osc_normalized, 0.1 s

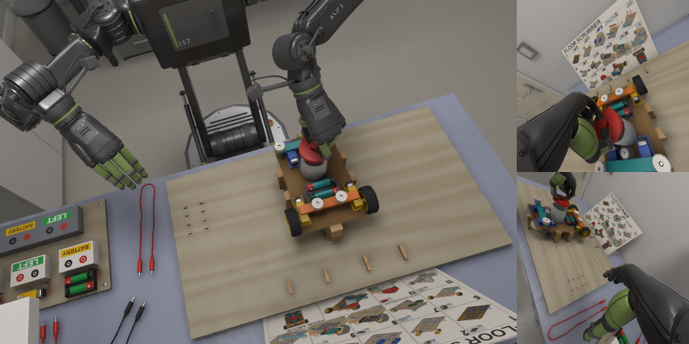R 479 -229 1071, 0 0 -100, 82 57 0, 96, tips 15 -12 123, 21 106 124, 4 106 125, -13 107 122, -28 104 102. L 550 183 1017, -1 1 -100, -97 -26 0, 7, tips 19 -31 107, 18 -61 108, 7 -45 63, -11 -43 56, -22 -41 51. Base. Camera 930 26 1712, -46 2 -89, 26 96 -11

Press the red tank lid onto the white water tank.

[0.003, 0.003, -0.001, 0.000, 0.000, 0.000, -1.00, 0.000, 0.000, 0.000, 0.000, 0.000, 0.000, 0.000, 0.000, 0.000, 0.000, 0.000, 0.000, 0.000, 0.000, 0.000, -0.002, 0.000, -0.022, 0.000, 0.000, 0.000, 1.00, 0.000, 0.000, 0.000, 0.000, 0.000, 0.000, 0.000, 0.000, 0.000, 0.000, 0.000, 0.000, 0.000, 0.000, 0.000, 0.000, 0.000, 0.000]
